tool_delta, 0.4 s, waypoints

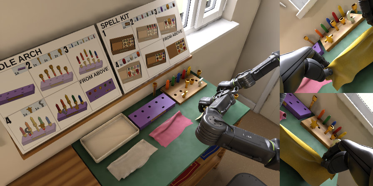R 479 985 939, 0 100 0, -65 0 76, 0, tips 14 38 102, 19 47 105, 4 45 104, -11 40 103, -23 43 92. L 360 985 827, 0 100 0, 65 0 -76, 0, tips 15 -34 103, 19 -44 106, 3 -37 105, -11 -38 103, -23 -40 92. Base. Camera 1091, 0 72 70, 100 0 0

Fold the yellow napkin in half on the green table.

R500500481t504532477i497477488m500490495r500500500l500500500 L500499481t505464476i495527485m501510493r500499500l500499500 B500500500
